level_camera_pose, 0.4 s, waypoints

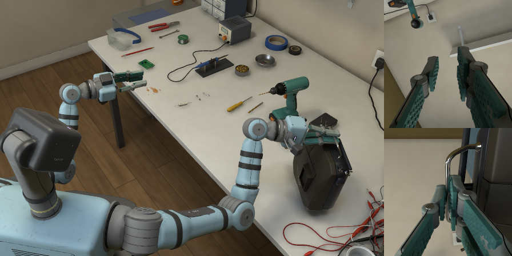R 408 785 809, 99 14 4, -14 99 0, 4. L -174 785 1075, 89 9 45, -40 -30 86, 24. Camera 1043, 0 68 73, 100 0 0
R602696452599514504486599500004 L456696519589509545460470586024

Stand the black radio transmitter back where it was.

R602697452599514505486599500000 L456696519589509544460469586024
